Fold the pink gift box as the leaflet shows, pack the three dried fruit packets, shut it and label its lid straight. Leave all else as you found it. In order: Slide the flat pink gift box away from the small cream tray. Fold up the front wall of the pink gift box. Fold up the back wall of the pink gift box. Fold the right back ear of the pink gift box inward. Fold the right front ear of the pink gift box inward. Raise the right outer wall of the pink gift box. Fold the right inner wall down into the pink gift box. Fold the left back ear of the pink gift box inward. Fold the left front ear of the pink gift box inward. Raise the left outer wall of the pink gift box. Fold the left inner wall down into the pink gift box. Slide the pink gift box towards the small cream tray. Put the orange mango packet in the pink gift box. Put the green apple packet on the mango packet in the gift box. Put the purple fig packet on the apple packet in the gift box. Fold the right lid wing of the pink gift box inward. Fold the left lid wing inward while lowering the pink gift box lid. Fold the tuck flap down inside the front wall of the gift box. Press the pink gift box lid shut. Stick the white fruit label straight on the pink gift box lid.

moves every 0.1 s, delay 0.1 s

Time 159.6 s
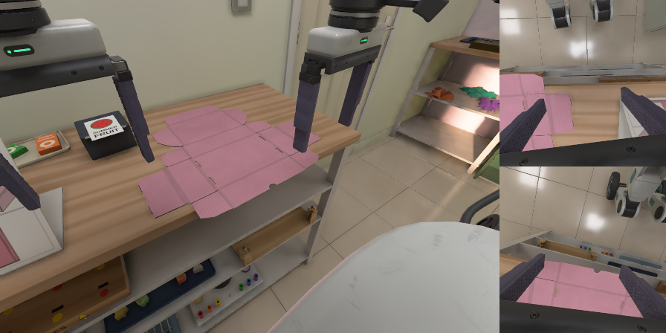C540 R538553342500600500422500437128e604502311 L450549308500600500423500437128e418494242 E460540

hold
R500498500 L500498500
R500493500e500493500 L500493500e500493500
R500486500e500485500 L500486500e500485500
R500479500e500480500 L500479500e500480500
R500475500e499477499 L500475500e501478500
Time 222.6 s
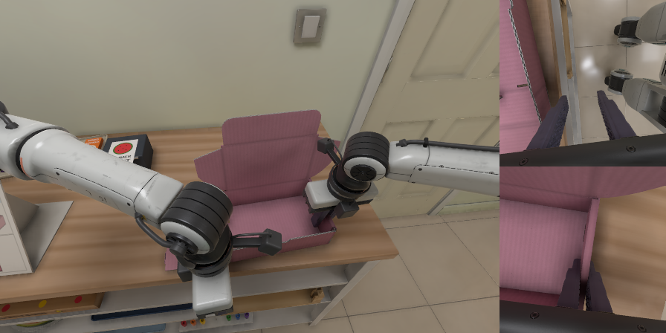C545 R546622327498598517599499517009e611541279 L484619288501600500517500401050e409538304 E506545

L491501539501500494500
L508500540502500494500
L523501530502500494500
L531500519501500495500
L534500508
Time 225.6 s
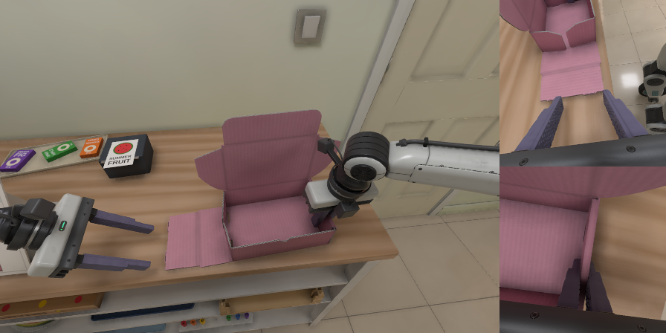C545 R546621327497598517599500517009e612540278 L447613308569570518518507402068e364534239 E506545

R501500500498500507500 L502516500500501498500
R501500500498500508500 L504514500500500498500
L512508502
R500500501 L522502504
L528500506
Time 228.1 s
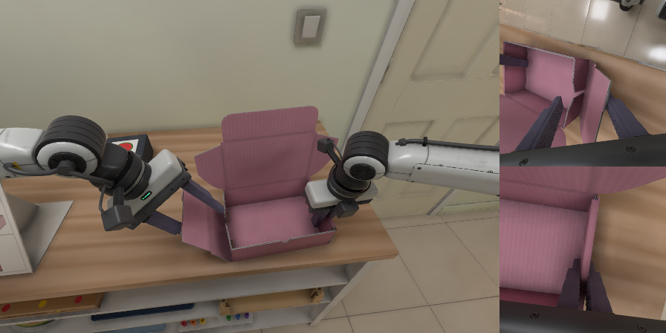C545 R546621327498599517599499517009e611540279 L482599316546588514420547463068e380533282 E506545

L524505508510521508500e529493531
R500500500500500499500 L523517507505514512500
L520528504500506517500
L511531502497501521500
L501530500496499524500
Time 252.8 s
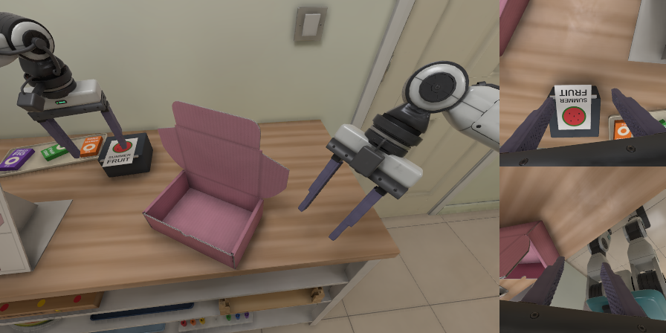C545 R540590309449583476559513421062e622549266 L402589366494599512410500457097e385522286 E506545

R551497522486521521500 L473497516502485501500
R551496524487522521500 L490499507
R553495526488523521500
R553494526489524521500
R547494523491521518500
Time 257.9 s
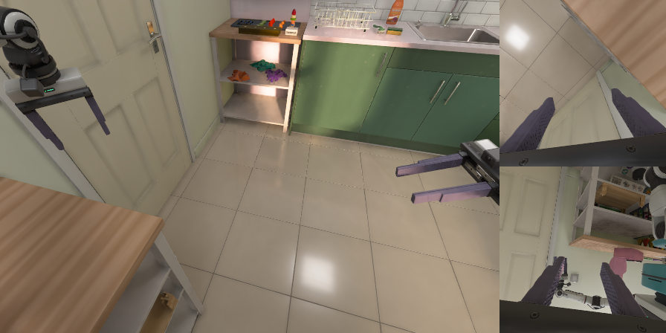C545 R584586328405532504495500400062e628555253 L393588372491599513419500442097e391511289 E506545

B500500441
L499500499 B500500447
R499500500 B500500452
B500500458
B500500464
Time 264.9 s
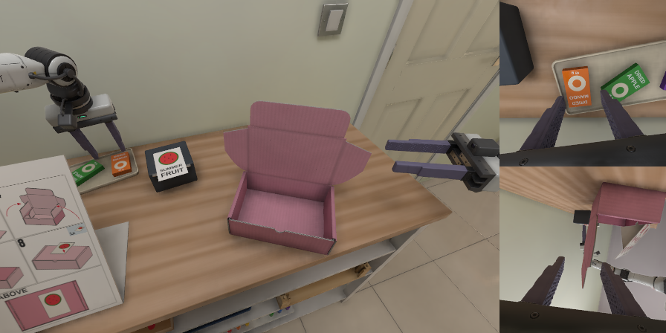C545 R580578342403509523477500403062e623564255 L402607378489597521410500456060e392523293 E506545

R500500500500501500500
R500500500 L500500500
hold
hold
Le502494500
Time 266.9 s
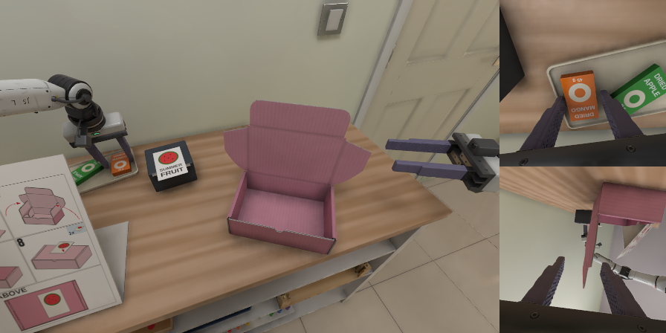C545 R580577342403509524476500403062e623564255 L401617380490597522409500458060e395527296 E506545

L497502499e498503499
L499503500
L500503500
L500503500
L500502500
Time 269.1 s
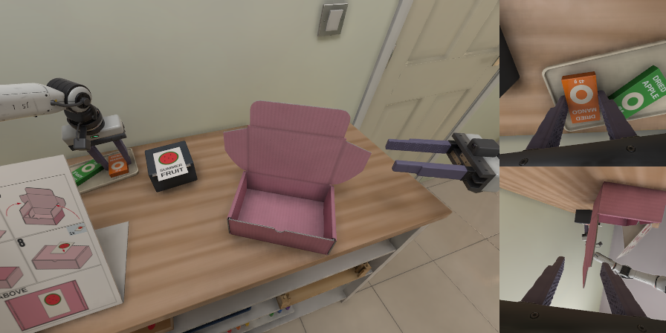C545 R580578342403509524476500403062e623564255 L400619379490597522409500458051e394528295 E506545

L502469499500501500500
L513459491498506502500
L526459481496511504500
L540463475495512504500
L549471470494512502500
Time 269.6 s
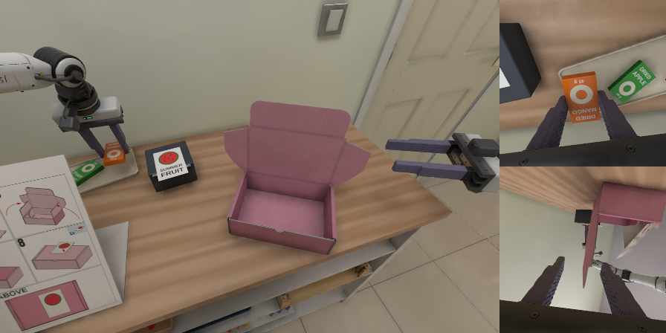C545 R580578342403509524476500403062e623564255 L410600372488597519405495470051e391518291 E506545

L555477469494511500500e506481499
L558482469494509499500e510482502
L560485470494508498500e514487507
L561488471493507497500e518489510
L562492472492507497500e524491514
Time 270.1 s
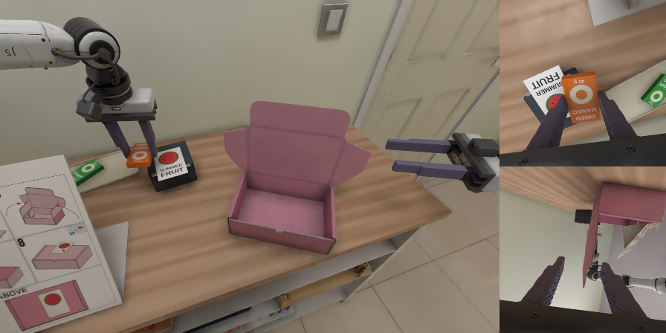C545 R580577342403509524476500403062e623564255 L438590357492599512401494487051e395511292 E506545

L563495473492508497500e528493516
L564500476494509498500e532495517
L564503480497510499500e536497518
L564506483501511499500e537498516
L564508485504510498500e537498513
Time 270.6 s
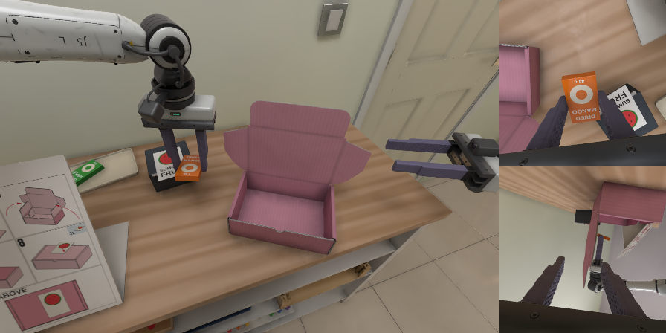C545 R580578342403509524476500403062e623564255 L476590343496600505400495506051e416507302 E506545

L565508486506509497500e538498511
L565508486507508497500e541500510
L565508486508507496500e543499507
L563508486508506496500
L555506488508506497500
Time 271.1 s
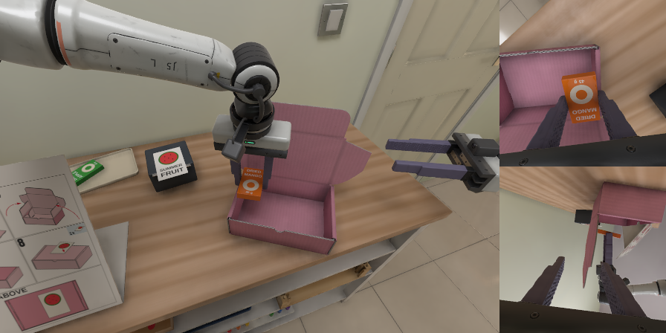C545 R580578342403509524476500403062e623564255 L511595335502598518402498520051e439506306 E506545

L544505490506504497500
L524503494503502498500
L508500499
L500499501501500499500
hold
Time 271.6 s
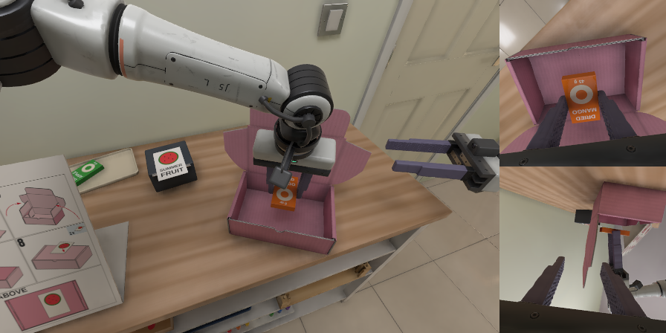C545 R580577342403509524476500403062e623564255 L523596332505597523403500524051e449507306 E506545

hold
L500511500
L500524500
L500532500
L500533500
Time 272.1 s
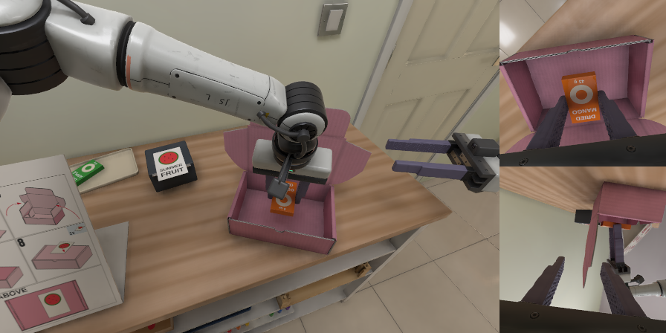C545 R580577342403509524476500403062e623564255 L523603332506597524403500524051e449509307 E506545

L501532500e507514503
L500529500
L500522500
L500515500
L500508500
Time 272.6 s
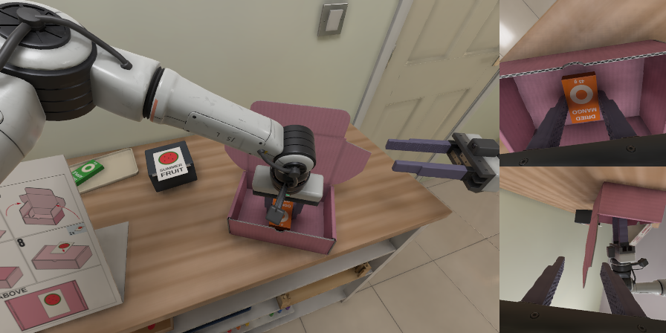C545 R580578342403509524476500403062e623564255 L523618332505597524403500524051e453518309 E506545

L500502500
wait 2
L500500500500500500540
L500500500500500500540
L500500500500500500540
L500500500500500500540
L500500500500500500526
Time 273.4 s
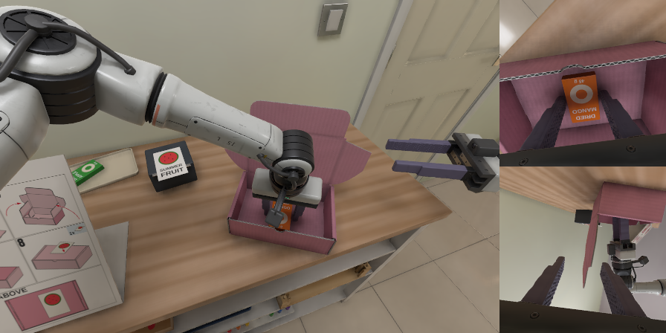C545 R580578342403509524476500403062e623564255 L523619332506597524403500524071e453518309 E506545

hold
hold
hold
hold
hold
L500497500
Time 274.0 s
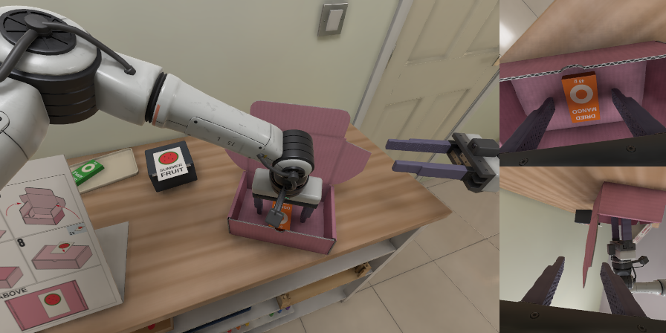C545 R580578342403509524476500403062e623564255 L523619332506597524403500524097e453518309 E506545

L500484500
L500468500
L500456500
L497451501500499501500
L479456505501491504500
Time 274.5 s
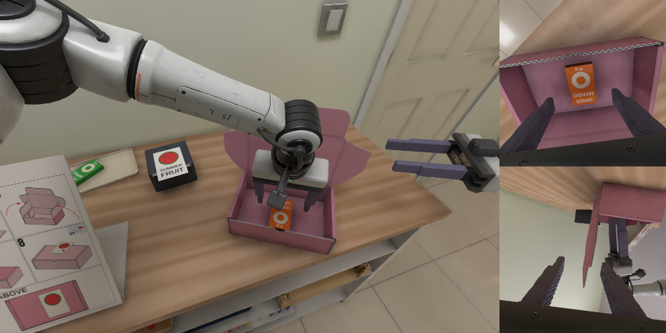C545 R580578342403509524476500403062e623564255 L522601332505597524403499523097e449509307 E506545

L458464509501482507500e486472490
L444476512502479508500
L437486514502481508500
L433494515501483507500
L433497516501484505500
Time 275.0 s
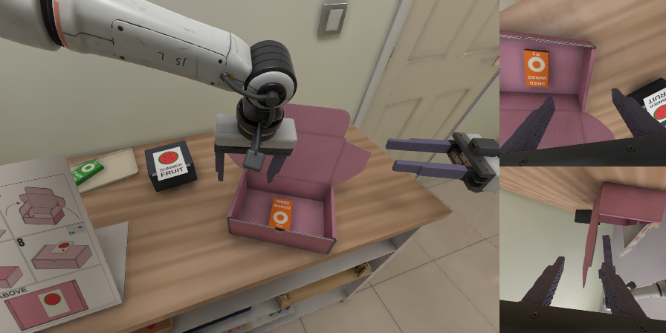C545 R580577342403509524476500403062e623564255 L493589339484595525401487489097e435499303 E506545

L435499517502485504500e464496492
L435501517502486503500e465497491
L436503517502486502500e463501490
L436504517502485500500e459511491
L437505517502484499500e457518490
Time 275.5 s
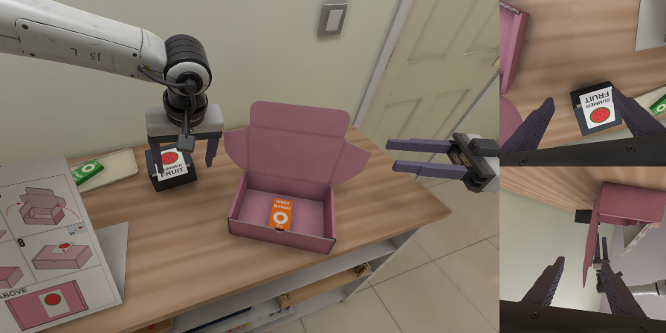C545 R580578342403509524476500403062e623564255 L458590349475594523409485462097e413500298 E506545

L437506518503484498500e457523488
L438508518503483497500e460524486
L439509517502483495500e466519484
L439511517502483495500e472518485
L439513517502483495500e474524486
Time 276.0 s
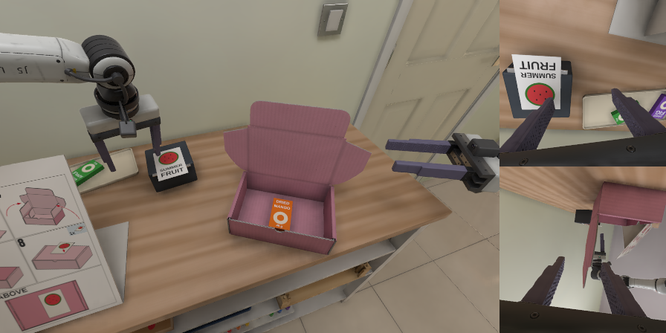C545 R580578342403509524476500403062e623564255 L427594358475595519422492437097e396510292 E506545

L439515516501484495500
L439517515501486495500
L441518514501488496500
L442518513501490498500
L449517512501493499500
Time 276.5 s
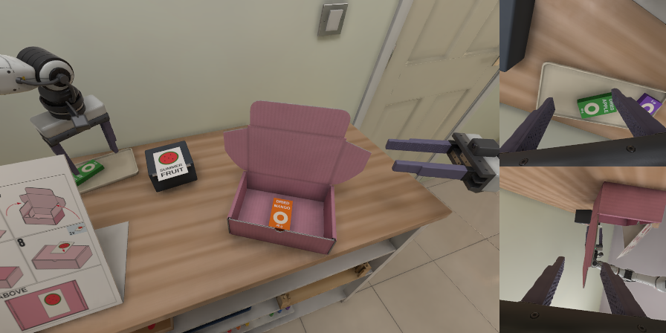C545 R580577342403509524476500403062e623564255 L391604367480597513443499418097e386522287 E506545

L460514509501495500500
L478507505
L493502502
hold
hold
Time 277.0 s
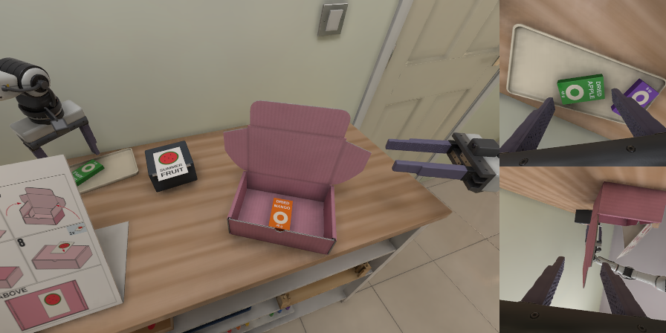C545 R580577342403509524476500403062e623564255 L379608369480597513447500415097e386526288 E506545

hold
hold
L501499500
L501500501
L501500501
hold
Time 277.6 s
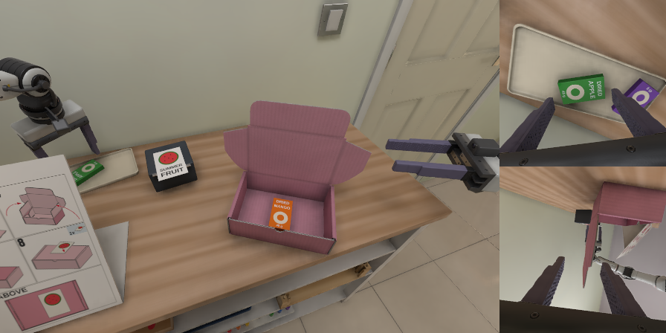C545 R580577342403509524476500403062e623564255 L380608370479597513447500415097e386525288 E506545

hold
hold
Le503492502
Le505488504
Le506487504
Le505489502
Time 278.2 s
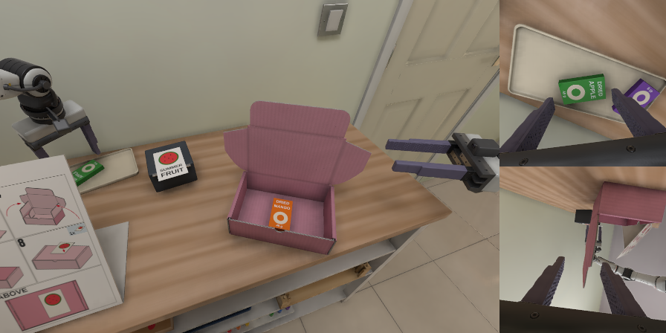C545 R580578342403509524476500403062e623564255 L380608370479597513447500415097e388521289 E506545

Le505491503
hold
hold
hold
L497513501
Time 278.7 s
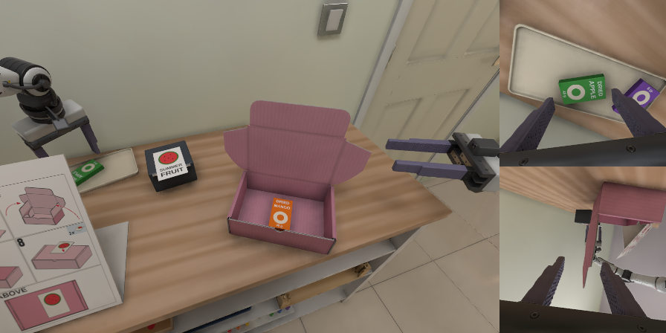C545 R580577342403509524476500403062e623564255 L380607370479597513447500415097e389519290 E506545

L494525503e500521505
L495528503e499524504
L497522502e499519502
L499511501e499511501
L500504500500500500500
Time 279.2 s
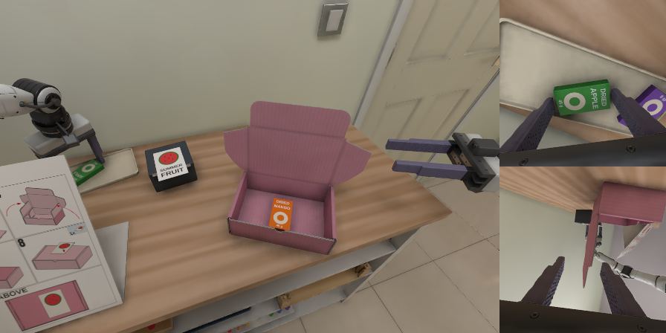C545 R580578342403509524476500403062e623564255 L378619371479597513447500415097e389527291 E506545

hold
hold
L500499500500500500497
hold
hold
L500500500500500500497
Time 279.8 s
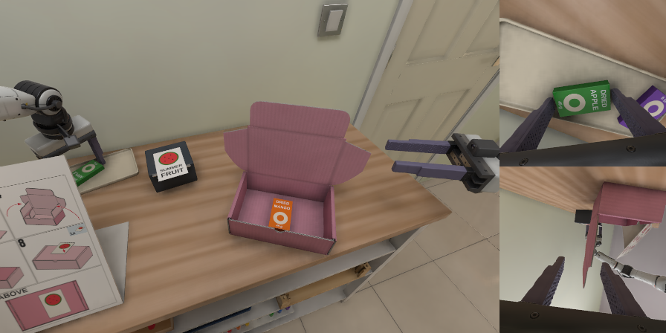C545 R580578342403509524476500403062e623564255 L378619371479597513447500415095e389529291 E506545

hold
L500500500500500500497
hold
L500500500500500500497
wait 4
L501485500e496498496
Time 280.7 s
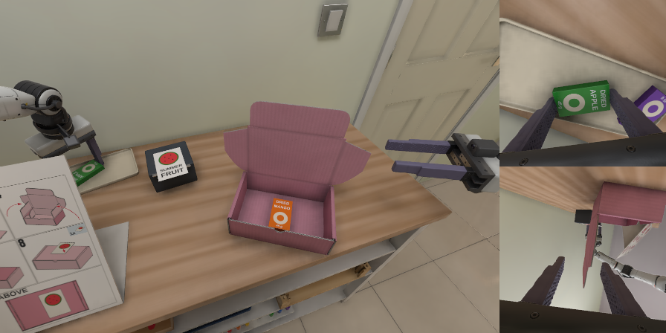C545 R580578342403509524476500403062e623564255 L378619371479597513447500415088e389529291 E506545

L503469499500501500500
L517460496499507499500
L535461492498514497500
L550468488497517496500
L559476484496517495500
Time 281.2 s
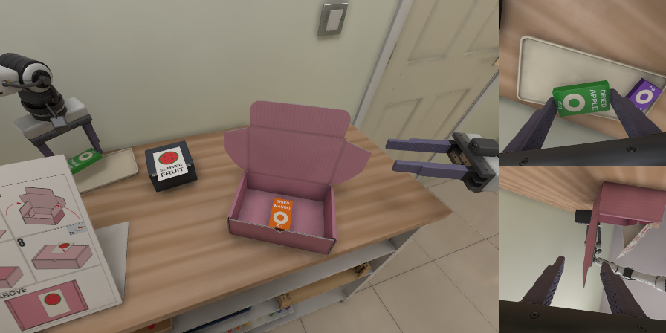C545 R580577342403509524476500403062e623564255 L389602368484598514436500423088e385521286 E506545

L564483482495516495500
L565487482494516495500
L566489481494516495500e512490510
L567491481494517495500e515490512
L566493481495517496500e518493515
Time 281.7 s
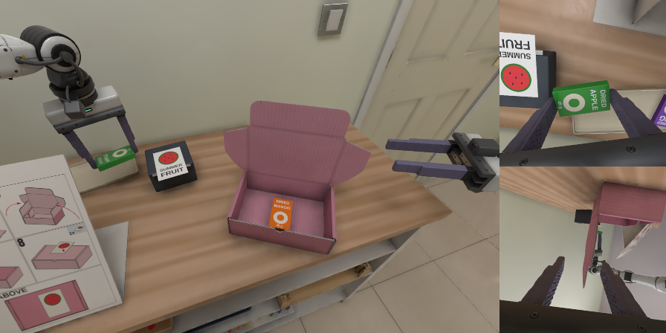C545 R580577342403509524476500403062e623564255 L419594359495599509417500444088e387517288 E506545

L566495482496517496500e520494516
L566496482497517496500e523494517
L565497483498517497500
L565499483500517498500
L565500483501517498500
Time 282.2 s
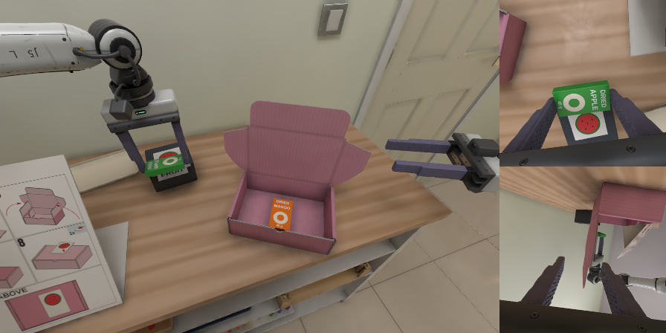C545 R580578342403509524476500403062e623564255 L455591349502600503404503473088e399514296 E506545

L564502484503516498500e533495516
L565503485504515499500
L564503485506514500500
L564504485507513500500
L564506486508512500500e549496510
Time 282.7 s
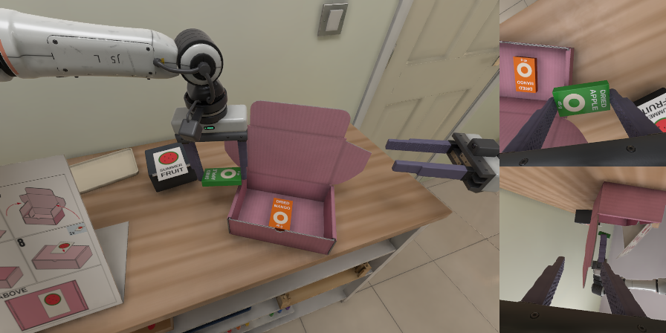C545 R580578342403509524476500403062e623564255 L490592340504600508400504503088e420512305 E506545

L562507487509511501500e552495506
L554506488509510501500
L543504490508508500500
L525502495
hold
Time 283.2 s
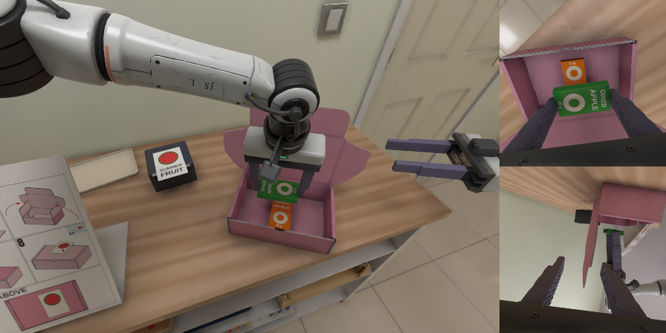C545 R580578342403509524476500403062e623564255 L521596332505597522403500523088e445510308 E506545

L500500501500500500500
hold
hold
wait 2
L499500500
L498500500
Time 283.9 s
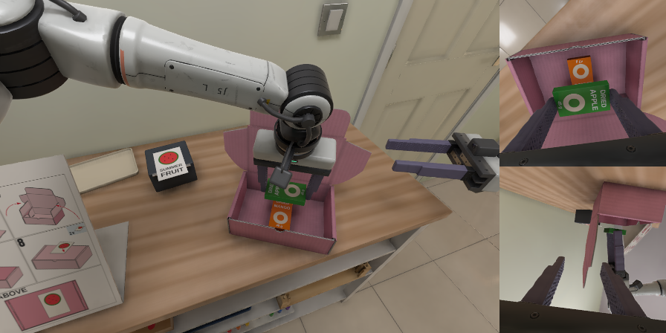C545 R580577342403509524476500403062e623564255 L523596332506597523403500524088e447511308 E506545

hold
hold
hold
L500514500
L500529499
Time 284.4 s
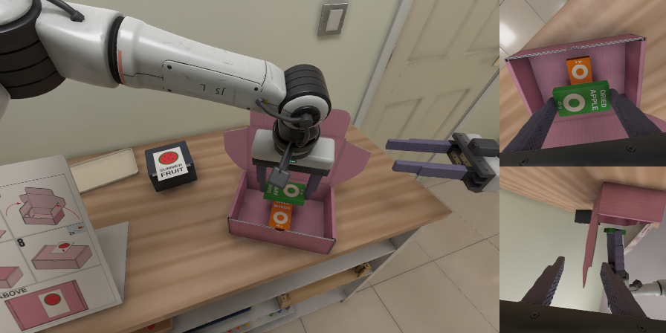C545 R580577342403509524476500403062e623564255 L523596332506597523403500524088e447511308 E506545

L501537499
L500536500
L500529500
L500520500
L500510500
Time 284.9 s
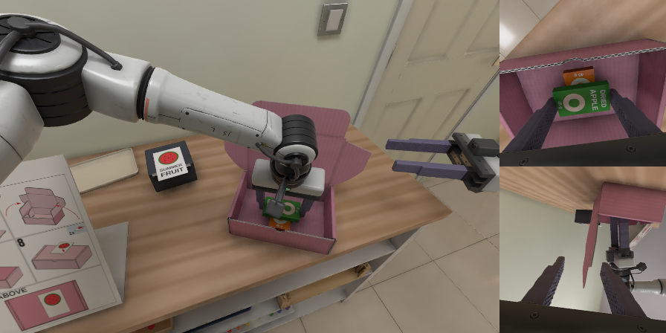C545 R580577342403509524476500403062e623564255 L523614332505597523403500524088e449520310 E506545

hold
hold
L500501499500500500511
hold
hold
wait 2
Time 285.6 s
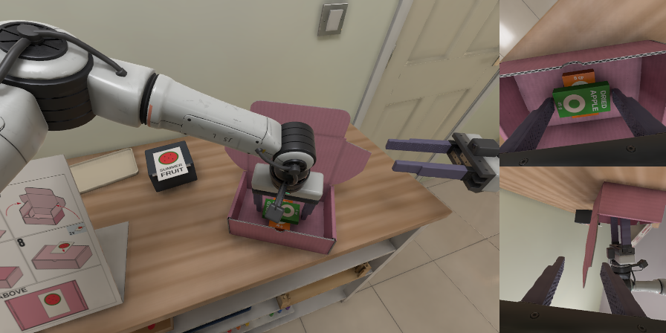C545 R580577342403509524476500403062e623564255 L522616332505597523403500524099e450521310 E506545

hold
L500491501
L500475501
L499461500500499500500
L496452500500498501500e494470493
L481456502500491505500e493470492
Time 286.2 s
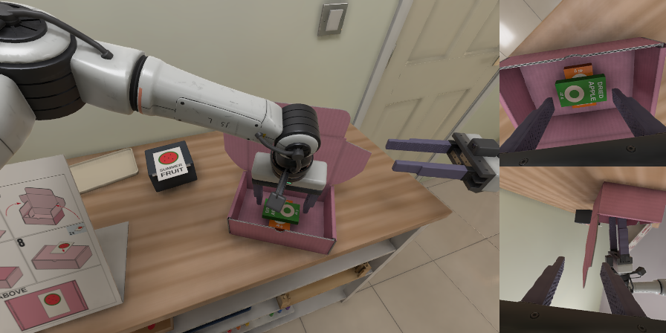C545 R580577342403509524476500403062e623564255 L522606332506597523403500523099e448516309 E506545

L457470505500479510500
L438484508501473511500
L431491509501473509500
L431495509500475507500
L432498510500476506500e466494494
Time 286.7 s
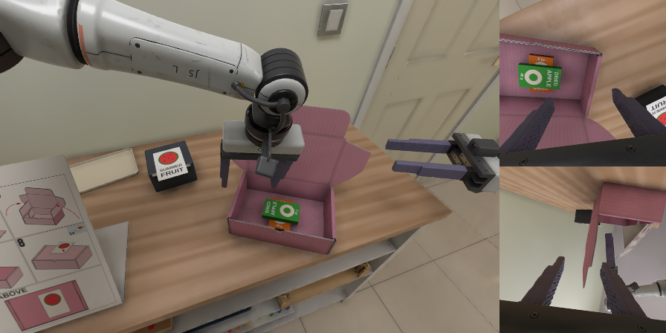C545 R580578342403509524476500403062e623564255 L498591335484596523402486488099e439505306 E506545

L432500509500477505500e465495492
L433500509500477504500e464498491
L433501509500477503500e464502491
L434502510501477503500e464503489
L434503509501477502500e466505488
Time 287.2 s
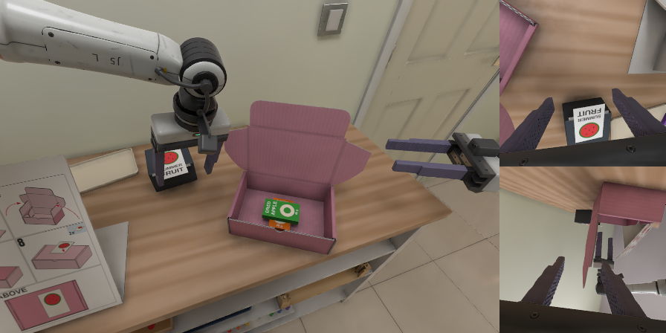C545 R580577342403509524476500403062e623564255 L458591341468594511420479443099e415504300 E506545

L435504508500477501500e467508488
L435505509500477501500e465517488
L435506509501476501500e468520488
L436508508501475500500e472516486
L437509508502475499500e474519487
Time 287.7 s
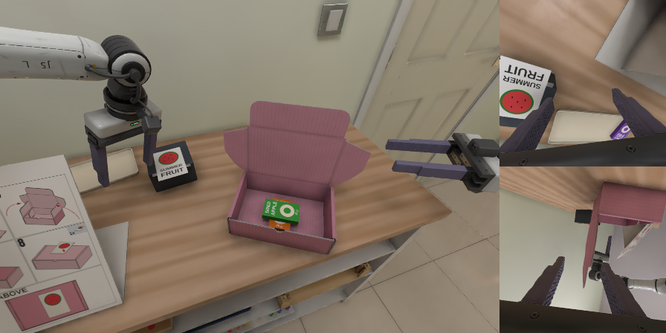C545 R580578342403509524476500403062e623564255 L426593346465594498449479416099e400510295 E506545

L437511507503475499500e475521486
L437514506505476498500e478517486
L437514507506478498500e482513487
L437514507507479499500e486512490
L438515507507481500500
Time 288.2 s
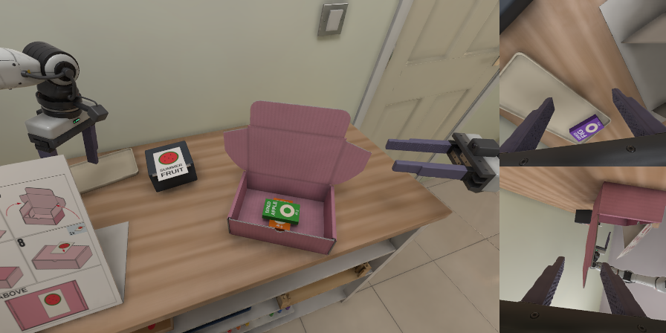C545 R580578342403509524476500403062e623564255 L388601351474596489496487401099e386521287 E506545

L438514507508483500500
L442513506507486500500
L450511506506488501500
L467507505505492501500
L486503504
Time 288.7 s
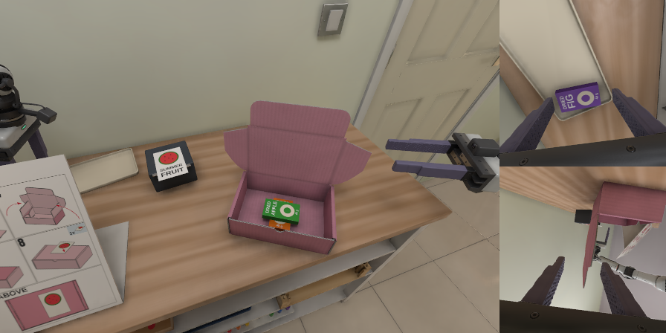C545 R580577342403509524476500403062e623564255 L358607354477597493525498403099e384527286 E506545

hold
hold
hold
hold
hold
